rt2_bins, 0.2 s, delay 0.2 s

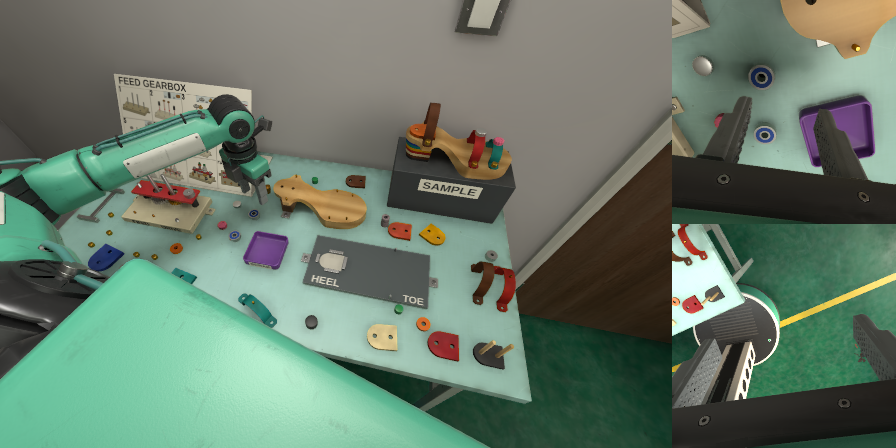R 495 -413 522, 0 0 -100, 0 -100 0, 110. L 495 454 110, 0 0 -100, -19 -98 0, 53. Base. Head 27 52. Camera 121 35 660, 55 28 -79, 46 -89 0

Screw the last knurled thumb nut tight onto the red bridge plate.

0 128 128 128 128 128 128 0 138 91 129 128 128 141 133 128 128 128 128 128
